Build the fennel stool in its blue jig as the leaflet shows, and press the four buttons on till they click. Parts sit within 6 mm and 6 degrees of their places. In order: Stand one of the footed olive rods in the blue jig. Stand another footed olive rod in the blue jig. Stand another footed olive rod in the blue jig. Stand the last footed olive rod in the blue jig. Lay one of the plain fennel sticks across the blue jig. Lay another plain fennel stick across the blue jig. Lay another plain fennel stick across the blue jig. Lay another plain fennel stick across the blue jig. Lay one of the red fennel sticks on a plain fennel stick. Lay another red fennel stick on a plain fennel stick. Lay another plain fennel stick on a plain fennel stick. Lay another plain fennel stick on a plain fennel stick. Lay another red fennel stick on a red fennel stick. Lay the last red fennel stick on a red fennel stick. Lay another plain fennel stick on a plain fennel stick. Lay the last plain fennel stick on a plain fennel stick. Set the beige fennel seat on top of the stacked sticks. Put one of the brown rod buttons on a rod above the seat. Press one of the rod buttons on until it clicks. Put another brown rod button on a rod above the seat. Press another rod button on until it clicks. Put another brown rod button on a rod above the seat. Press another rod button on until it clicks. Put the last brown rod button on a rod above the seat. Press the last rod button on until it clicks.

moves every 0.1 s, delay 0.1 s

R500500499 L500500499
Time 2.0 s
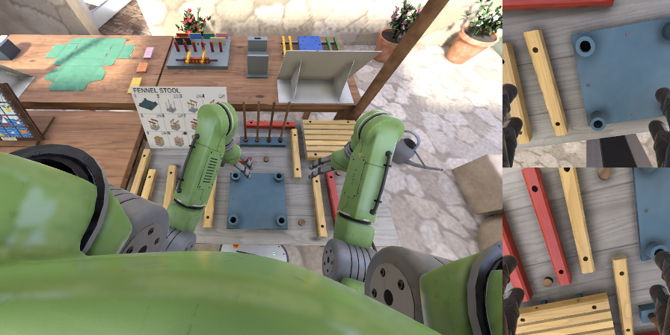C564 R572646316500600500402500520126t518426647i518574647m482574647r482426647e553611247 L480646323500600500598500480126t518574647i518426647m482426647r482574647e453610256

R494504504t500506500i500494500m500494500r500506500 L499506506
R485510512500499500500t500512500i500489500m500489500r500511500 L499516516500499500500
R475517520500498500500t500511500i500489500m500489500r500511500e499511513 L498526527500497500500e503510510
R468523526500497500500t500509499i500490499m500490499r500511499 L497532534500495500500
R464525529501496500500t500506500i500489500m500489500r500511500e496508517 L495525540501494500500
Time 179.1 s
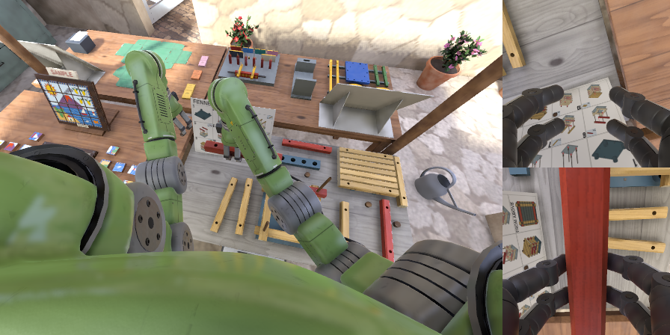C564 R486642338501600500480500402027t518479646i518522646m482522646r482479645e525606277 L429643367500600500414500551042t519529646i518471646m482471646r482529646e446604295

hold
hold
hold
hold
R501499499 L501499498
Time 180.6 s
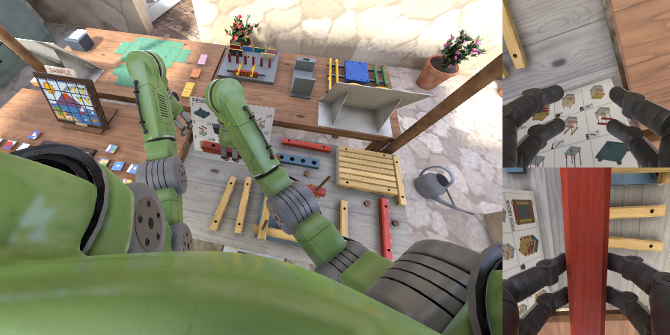C564 R485642336501600499480500402027t519480646i518522646m482522646r482479645e526606275 L430644366500600499414500551042t519529646i518471646m482471646r482529646e448603292

B465460499
B460454499
B457451500
B455449500
B455449500
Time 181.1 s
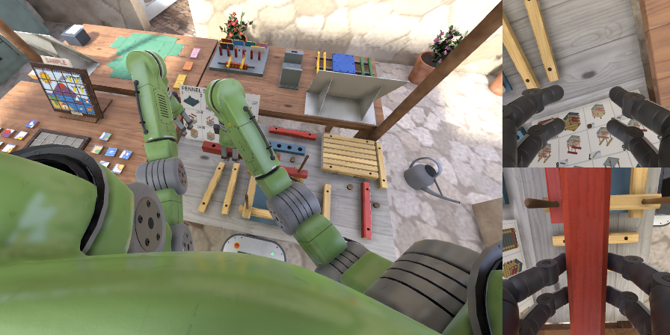C564 R485641337500600500480500402027t519480646i518522646m482522646r482479645e524606277 L429643366499600500414500551042t519529646i518471646m482471646r482529646e446604294

B456450499
B458452499
B461456500
B466461500
B472469500
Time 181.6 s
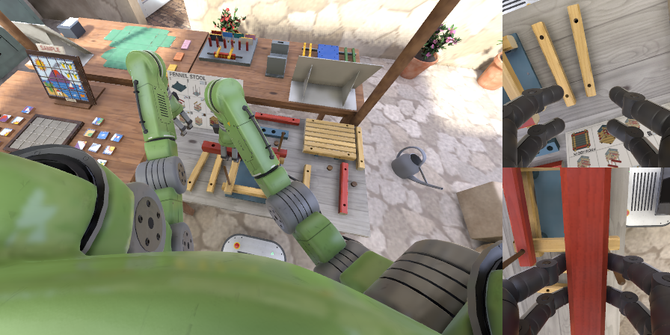C564 R484642338500600500480500402027t519480646i518522646m482522646r482479645e524606278 L429643367500600500414500551042t519529646i518471646m482471646r482529646e445604295

B479477500
B487485500
B495494500
hold
hold
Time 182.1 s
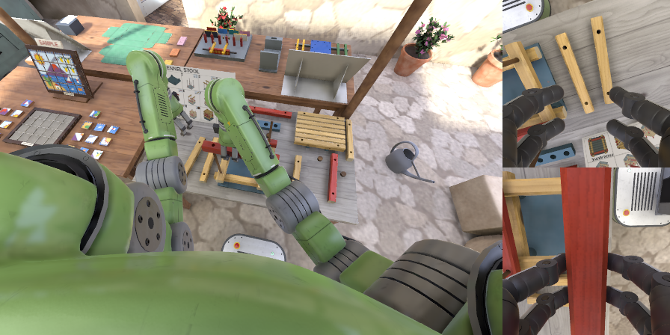C563 R484641338500600500480500402027t519480646i518522646m482522646r482479645e523606279 L428643368499600500414499551042t519529646i518471646m482471646r482529646e445604297

hold
R501498497
hold
hold
hold
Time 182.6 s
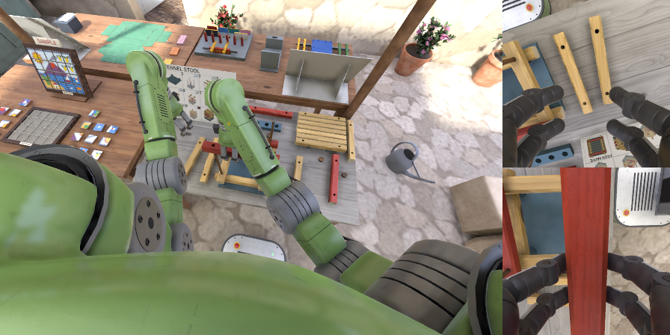C564 R485642337501600500480500402027t519480646i518522646m482522646r482479645e525606277 L429643366500600500414500551042t519529646i518471646m482471646r482529646e446604294

hold
hold
R499500499
R498501498500499500500
R498501497
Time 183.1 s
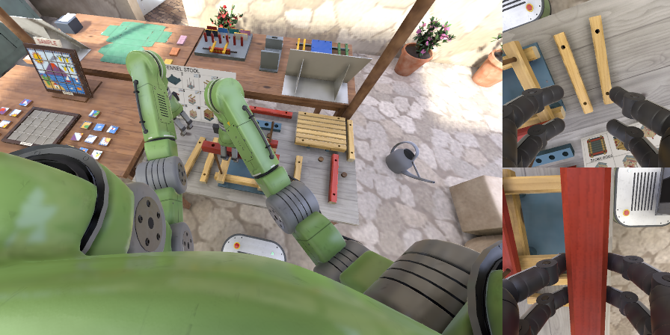C564 R484642337501600500480500402027t519480646i518522646m482522646r482479645e524606277 L429643367500600500414500551042t519529646i518471646m482471646r482529646e446604294

R498501498e499499501
Re499499501
hold
hold
hold
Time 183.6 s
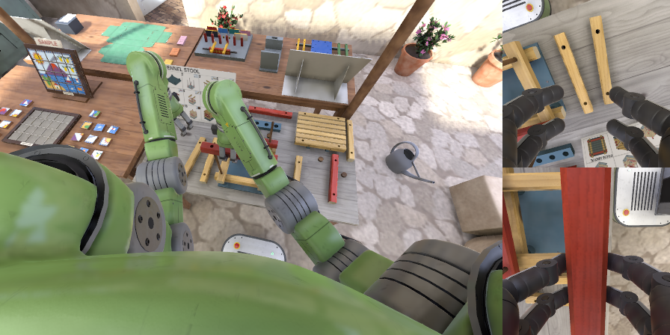C564 R483643338501600500481500402027t519480646i518522646m482522646r482479645e523607278 L429644367500600500414500551042t519529646i518471646m482471646r482529646e446604295

R501507498500499499500e500502500
R502514499e501503500
R502514499500499499500e501503500
R501508499e501502500
R500506498e501502500
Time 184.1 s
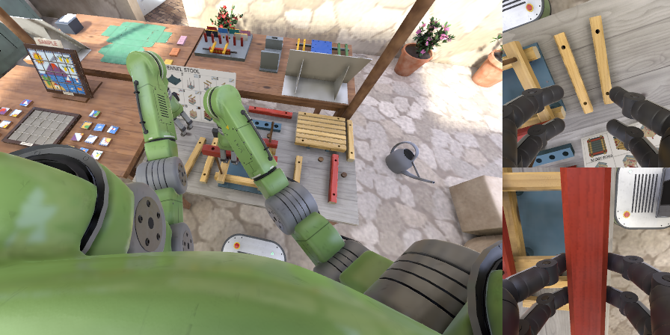C564 R483647338502600499482500402027t519480646i518522646m482522646r482479645e524608277 L429644367500600500414500551042t519529646i518471646m482471646r482529646e446604295

R501505498e501502500
R501503498e501501501
Re500500502
hold
R501499499
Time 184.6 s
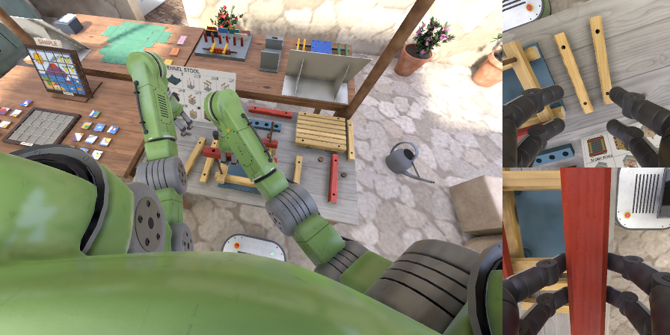C564 R483650338502600500482500402027t519480646i518522646m482522646r482479645e524608276 L429644367500600500414500551042t519529646i518471646m482471646r482529646e446604295

R501501499
R501513499
R501528499
R501542499
R501550499
R501554498500500501500
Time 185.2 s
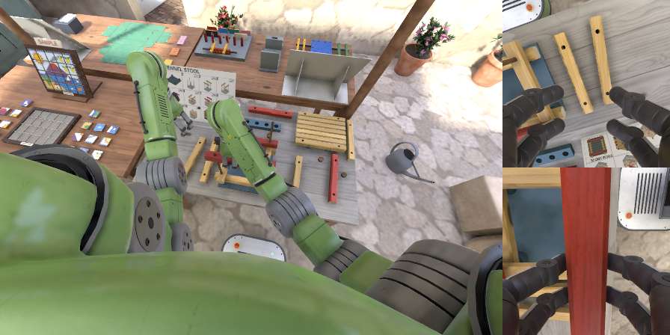C564 R483658338502600499482500402027t519480646i518522646m482522646r482479645e525615276 L429644367500600500414500551042t519529646i518471646m482471646r482529646e446604295

R501553498
R501549499
R501544499
R501532499
R501520499
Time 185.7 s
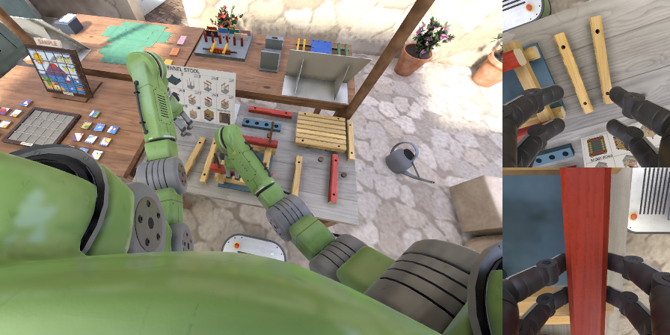C564 R483687338502600498482499402027t519480646i518522646m482522646r482479645e525624274 L429644367500600500414500551042t519529646i518471646m482471646r482529646e446604294

R501509499
Rt499529485i500456473m500457475r500541477
hold
hold
Rt500516494i500475490m500476491r500523492 L505513502500498500500
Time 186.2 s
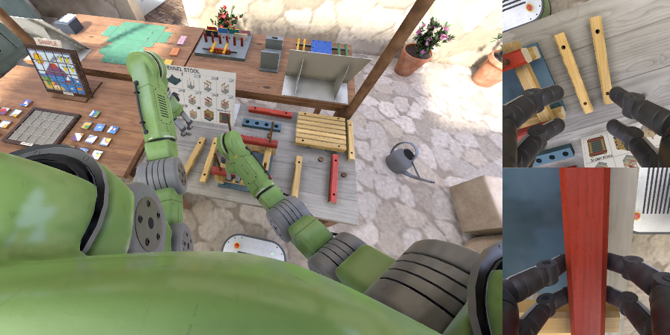C564 R483693338501600499482499402027t519479646i518522646m482522646r482479646e526626274 L429644367500600500414500551042t519529646i518471646m482471646r482529646e446604295

Rt501500500i500500501m500499500r500501500 L509529507500496500500e503515504
Rt500499500i500501500m500501500r500499500e500500501 L513543510500493500500e504522505
R501499499t500499500i500501500m500501500r500499500e500498501 L515550512501490500500e505527505
R501493499t500499500i500501500m500501500r500499500e499495501 L516553512501489500500
R501485499t500498500i500502500m500502500r500498500 L516554510501488500500
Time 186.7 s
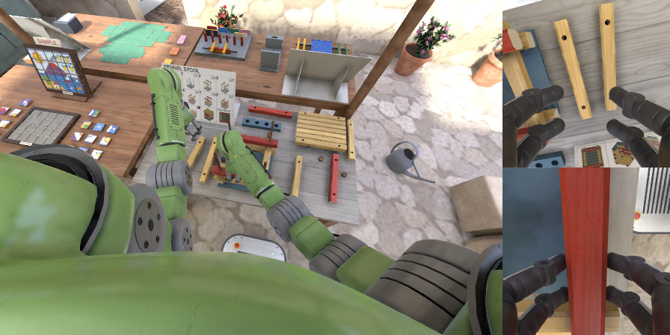C564 R483692338501600499482500402032t519477646i518525646m482525646r482476646e526624274 L434662372500600499409500541042t519529646i518471646m482471646r482529646e447611297

R503478501500498500500t500497500i500503500m500503500r500497500 L516554509502488500500
R507477505500496500500 L515554509502488500500
R518480516500491500500t500498500r500497500 L515554509502489500500
R529485527500485500500t500498500i500501500m500501500 L514552510502491500500
R537489533500480500500m500501500r500498500 L511544508501494500500
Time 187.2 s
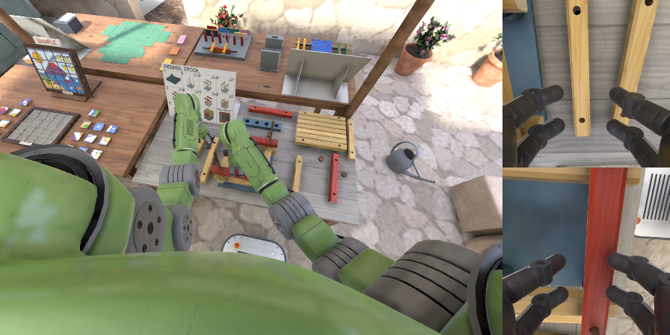C564 R488681343501600500492500400038t519473646i518528646m482528646r482473646e527621276 L442690377500600499402500522042t519529646i518471646m482471646r482529646e450622301

R541493531500477500500t500498500i500501500 L508531505
R545497523500475500500 L504516501502499500500
R547502513501474500500
R548508503501473500500
R547512497501473499500 L501498498
